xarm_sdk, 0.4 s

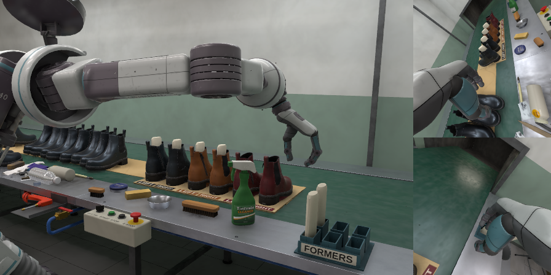R 693 -620 986, 6 10 -99, 22 -97 -8, 44, tips 21 26 153, 30 90 154, 6 90 154. L 444 539 1062, 20 17 -96, -67 74 -1, 60, tips 21 -17 153, 30 -98 155, 6 -98 154. Base. Camera -403 -1236 1253, 71 68 -16, 69 -72 1
right.set_servo_cartesian([693.4, -619.5, 985.6, -175.1, -4.4, 12.6])
right.set_gripper_position(312)
right.move_thumb(21.2, 25.8, 152.8)
right.move_index(30.2, 90.1, 154.3)
right.move_middle(5.8, 89.8, 153.9)
left.set_servo_cartesian([443.9, 538.7, 1061.6, -179.3, 15.3, -137.6])
left.set_gripper_position(431)
left.move_thumb(21.4, -17.5, 153.1)
left.move_index(29.6, -98.0, 154.8)
left.move_middle(5.8, -98.4, 154.3)
base.move(0.0, 0.0, 0.0)

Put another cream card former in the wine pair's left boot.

right.set_servo_cartesian([651.7, -707.5, 970.1, -175.4, -4.5, 12.4])
right.set_gripper_position(313)
right.move_thumb(21.4, 25.6, 152.9)
right.move_index(30.2, 90.2, 154.3)
right.move_middle(5.8, 89.9, 153.9)
left.set_servo_cartesian([443.8, 538.7, 1061.2, -179.4, 15.3, -137.6])
left.set_gripper_position(429)
left.move_thumb(21.3, -17.3, 153.2)
left.move_index(29.5, -97.7, 154.9)
left.move_middle(5.9, -98.4, 154.0)
base.move(0.1, -0.1, 0.0)
